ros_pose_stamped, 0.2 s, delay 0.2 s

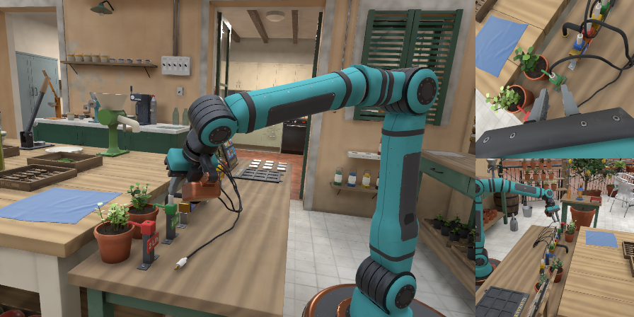R 702 112 155, 37 -44 -82, -84 -53 -10, 26. Camera 581 793 382, -3 -98 -20, -100 2 6
pose: {position: {x: 0.7018, y: 0.1124, z: 0.1553}, orientation: {x: 0.827, y: -0.473, z: 0.284, w: 0.104}}
gripper: {position: 0.0257}

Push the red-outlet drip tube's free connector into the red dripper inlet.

pose: {position: {x: 0.6890, y: 0.1397, z: 0.1621}, orientation: {x: 0.801, y: -0.571, z: 0.179, w: 0.006}}
gripper: {position: 0.0262}
